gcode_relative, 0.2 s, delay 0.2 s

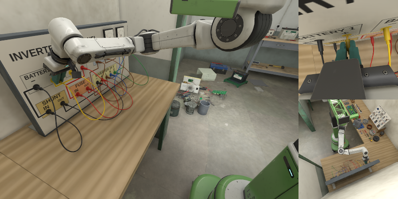R 934 159 247, 57 0 -82, 0 -100 0, 10. Base. Camera 388 475 518, 31 -76 -57, -91 -41 5

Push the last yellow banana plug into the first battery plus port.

G91 G1 X5.8 Y-0.8 Z0.0 A0.1 B-0.9 C0.0 S0.5
